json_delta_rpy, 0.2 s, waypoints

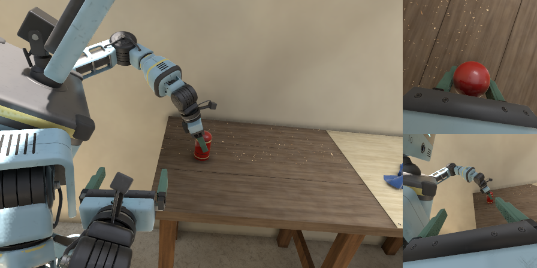R 266 -296 286, 41 91 -7, 91 -41 6, 110. L 611 74 64, 40 -12 -91, -30 -95 0, 58. Base. Camera 179 -729 647, 40 76 -51, 91 -41 10

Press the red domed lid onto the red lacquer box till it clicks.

{"right": {"position": {"x": 0.0, "y": 0.0, "z": -0.1}}, "left": {"position": {"x": 0.4, "y": 0.3, "z": -2.3}, "rotation": {"roll": 0.0, "pitch": 0.2, "yaw": -0.1}, "grip": 0.43}, "base": {"forward": 0.1, "left": -0.2, "turn_left": 0.0}}
